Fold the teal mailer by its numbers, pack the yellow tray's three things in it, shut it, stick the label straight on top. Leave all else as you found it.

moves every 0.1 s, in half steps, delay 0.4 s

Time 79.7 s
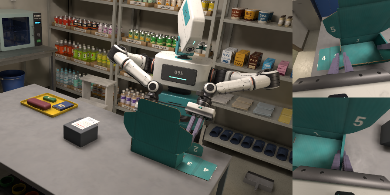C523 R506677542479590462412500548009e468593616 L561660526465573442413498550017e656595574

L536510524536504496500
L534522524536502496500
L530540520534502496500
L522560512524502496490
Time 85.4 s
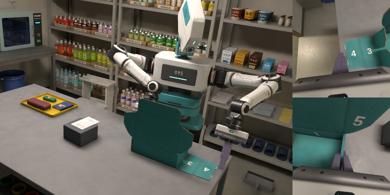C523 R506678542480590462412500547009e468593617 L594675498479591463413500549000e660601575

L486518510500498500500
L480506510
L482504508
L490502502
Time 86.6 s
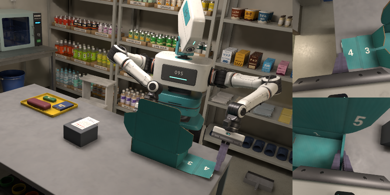C523 R506678542480590462412500547010e468593617 L591679502476591466412494547000e661603575

L476484510516500536500
L472488510512498536500
L466496510504496528500
L458506511496492520500e516508512
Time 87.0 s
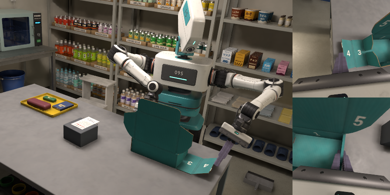C523 R506678542479590462412500547009e468593617 L589673503455586477416468544000e665607577

L462510507490490514500
L468516508490490510500
L480512504
L484504504498500502500
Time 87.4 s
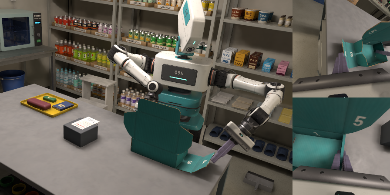C523 R506678542479590462412500548009e468593617 L583671505435574481426445539000e669612579

hold
hold
hold
hold
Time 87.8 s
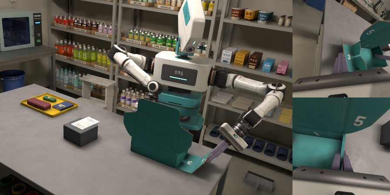C523 R506678543479590462412499548009e468593616 L579673506433569473427444538000e671613580

hold
hold
hold
hold
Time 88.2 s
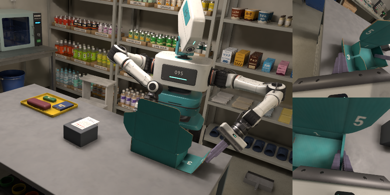C523 R506678543479590462412500548009e468593617 L578672506433569473427444538000e671613580

hold
hold
hold
L492518500
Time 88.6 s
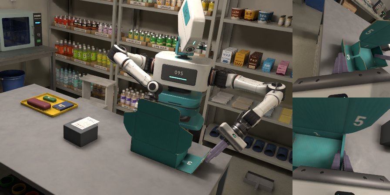C523 R506678543479590462412500548009e468593617 L578672506433569473427444538000e671613580

L488534500500502500500
L490536500496502494500
L494530500494502486500
L496520500490502478500
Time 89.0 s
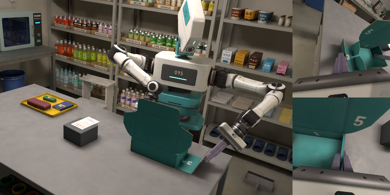C523 R506678543479590462412500548009e468593617 L578673506432568473427443539000e671613580

L498512500488502470500
L500508502488502466500
L502508502490502464500
L502508502493502462500
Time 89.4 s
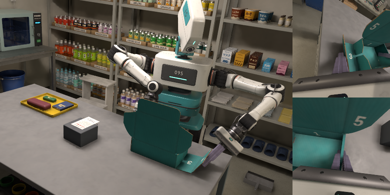C523 R506678543479590462412500548009e468593617 L576679506437572471424450541000e668612578

L502510504495502462500e454472477
L500512504497502462500e450474477
L498514506496502464500e446476477
L492510510498500476500
